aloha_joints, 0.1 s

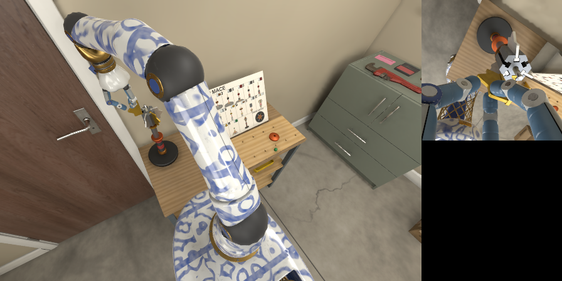R joints -8 33 17 67 -15 83 113, 573 133 408, 0 -10 -99, 2 -99 10, 10, tips 0 -24 146, 7 2 147, -8 2 147. Torso joints 592. Base. Head -29 54. Camera 4 116 867, 51 -28 -81, -48 -88 0
[-0.131, 0.580, 0.288, 1.174, -0.256, 1.449, 1.969, 0.07, 0.000, -0.024, 0.146, 0.007, 0.002, 0.147, -0.008, 0.002, 0.147, 0.592, 0.000, 0.000, 0.000, -0.499, 0.948]

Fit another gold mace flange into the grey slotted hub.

[-0.134, 0.593, 0.281, 1.156, -0.262, 1.447, 1.973, 0.11, 0.000, -0.023, 0.146, -0.011, 0.000, 0.137, 0.012, 0.000, 0.136, 0.592, 0.000, 0.000, 0.000, -0.498, 0.946]
